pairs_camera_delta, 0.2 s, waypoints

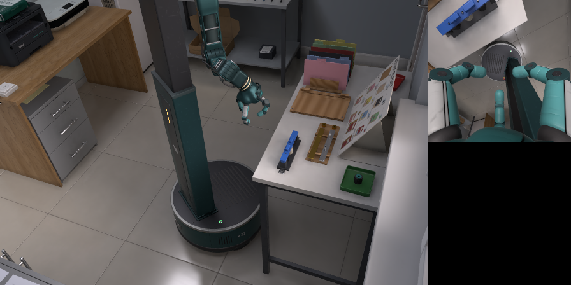R 147 -102 1635, 11 74 66, -98 17 -3, 52, tips 0 -34 139, 29 17 139, -29 17 139. Base. Camera 1986, -11 -74 -67

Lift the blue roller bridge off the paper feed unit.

position x=+1 y=+1 z=+0 rotation rx=+0.0 ry=-0.5 rz=-0.2 grip=+1 thumb thumb_x=+0 thumb_y=+0 thumb_z=+0 index index_x=+0 index_y=+0 index_z=+0 middle middle_x=+0 middle_y=+0 middle_z=+0 | base forward=+121 left=-13 turn_left=-12.8
